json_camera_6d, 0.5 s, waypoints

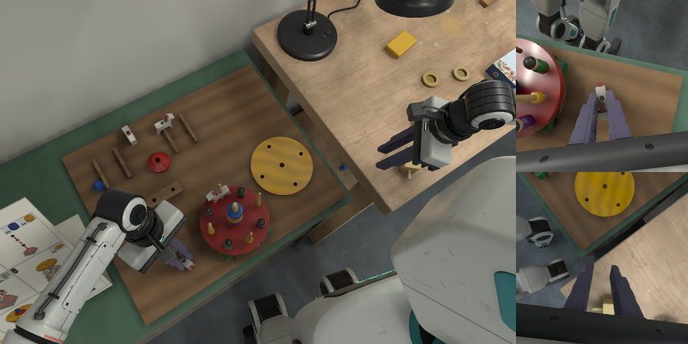R 280 -33 799, -32 28 91, 21 -91 35, 28. L -168 194 798, 20 51 83, -58 75 -32, 15. Base. Camera 871, 7 -34 -94
{"right": {"position": [0.280, -0.033, 0.799], "rotation": [-0.925, -0.301, -0.232, 0.208, -0.912, 0.352], "gripper": 0.028}, "left": {"position": [-0.168, 0.194, 0.798], "rotation": [0.786, 0.422, -0.451, -0.583, 0.748, -0.317], "gripper": 0.015}, "base": [0.000, 0.000, 0.000]}

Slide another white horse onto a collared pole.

{"right": {"position": [0.280, -0.033, 0.799], "rotation": [-0.925, -0.301, -0.232, 0.208, -0.912, 0.352], "gripper": 0.028}, "left": {"position": [-0.147, 0.144, 0.694], "rotation": [0.771, 0.443, -0.458, -0.605, 0.734, -0.309], "gripper": 0.009}, "base": [0.000, 0.000, 0.000]}
